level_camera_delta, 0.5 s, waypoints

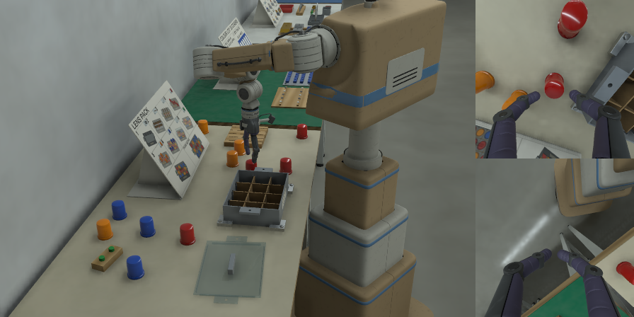R 457 837 1996, -1 100 -1, -86 -1 -50, 8, tips 0 -13 146, 0 12 146. L 13 856 1671, -1 100 0, 31 0 -95, 48, tips 0 32 146, 0 -32 147. Base. Camera 933, -2 46 89, 100 4 0

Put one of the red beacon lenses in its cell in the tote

R500500500500500500501i500500500 L500523501501499500501t500500500i500500500 B500500500
